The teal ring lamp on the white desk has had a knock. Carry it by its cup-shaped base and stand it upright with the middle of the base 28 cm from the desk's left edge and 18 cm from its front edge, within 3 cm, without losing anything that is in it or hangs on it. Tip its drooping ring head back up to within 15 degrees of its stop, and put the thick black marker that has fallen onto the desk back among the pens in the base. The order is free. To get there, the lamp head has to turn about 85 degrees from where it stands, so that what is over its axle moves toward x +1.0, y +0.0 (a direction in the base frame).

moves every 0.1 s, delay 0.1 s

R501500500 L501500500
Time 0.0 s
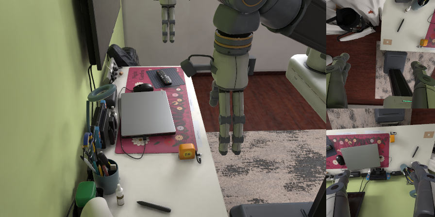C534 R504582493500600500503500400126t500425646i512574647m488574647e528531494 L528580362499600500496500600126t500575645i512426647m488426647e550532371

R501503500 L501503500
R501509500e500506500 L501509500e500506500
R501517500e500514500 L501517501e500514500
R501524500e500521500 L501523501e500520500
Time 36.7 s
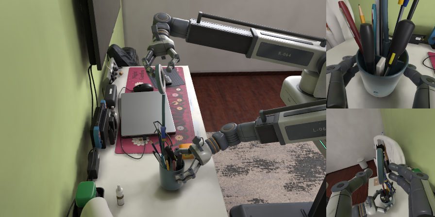C534 R498601456499528404403523508038t500472645i512527646m488527646e524587512 L509684432413534465463500593081t500551646i512453647m488453647e583653445

R502488540m500504500 L501506500
R502487546 L501509500
R502488544 L501509499t500478498i500518499m500517499
R502490535 L502506499t500492500i500506500m500506500
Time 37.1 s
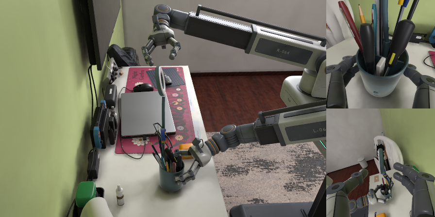C534 R499596472498528404403523508054t500464645i512535646m488535646e524583525 L509686432413534465463500593081t500551646i512453647m488453647e583655445

R502493523 Lt500501500i500499500m500499500
R501497511 Lt500502500i500498500m500498500
Lt500503500i500497500m500497500
Lt500503500i500496500m500496500
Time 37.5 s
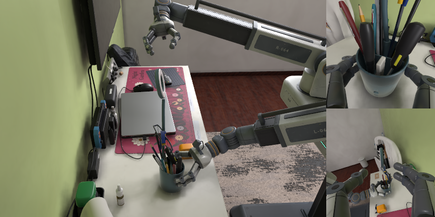C534 R499593483499528404403523508054t500464645i512535646m488535646e524581534 L509687431413534465462500593085t500553645i512451647m488451647e583656444

Lt500508500i500490500m500490500
hold
Lt500504500
Lm500498500
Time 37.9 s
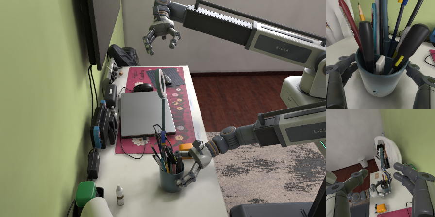C534 R499593483499528404403523508054t500464645i512535646m488535646e524581534 L509688432413534465462500593100t500560646i512443647m488442647e583656445

hold
hold
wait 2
L507496502500498500500t500507500i500492500m500493500
L514490506500495500500
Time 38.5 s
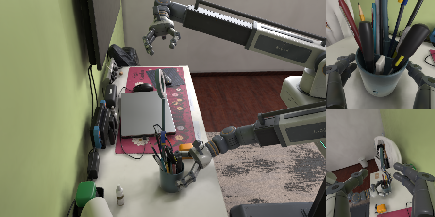C534 R499593483499528404403523508054t500464645i512535646m488535646e524581534 L509688431413534464462500593104t500561646i512441647m488440647e583656445

L522485509500493500500
L527483511500491500500
L532481513500491500500
L533480515500491501500
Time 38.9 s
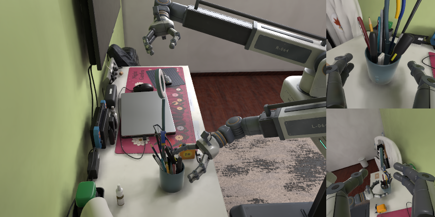C534 R499593483499528404403523508054t500464645i512535646m488535646e524581534 L519681435417534455452500588117t500568645i512433647m488433647e589651450

L528483512499492501500
L520488508499494500500
L511494504
hold
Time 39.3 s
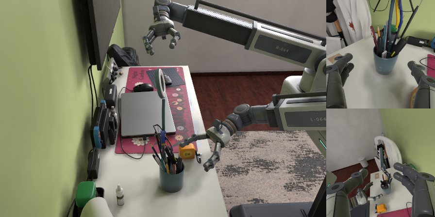C534 R499593483499528404403523508054t500464645i512535646m488535646e524581534 L529675440422534447444500583117t500568645i512433647m488433647e596645458

hold
hold
hold
hold
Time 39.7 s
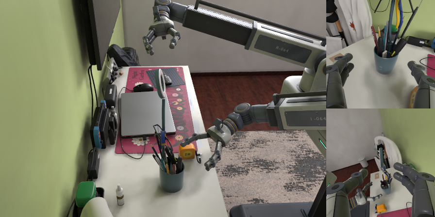C534 R499593483499528404403523508054t500464645i512535646m488535646e524581534 L530674440422534447444500583117t500568645i512433647m488433647e596645459

hold
hold
hold
hold
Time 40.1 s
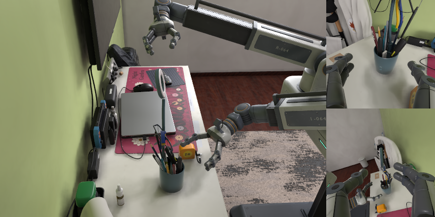C534 R499593483499528404403523508054t500464645i512535646m488535646e524581534 L530674440422534447444500583117t500568645i512433647m488433647e596645459

done
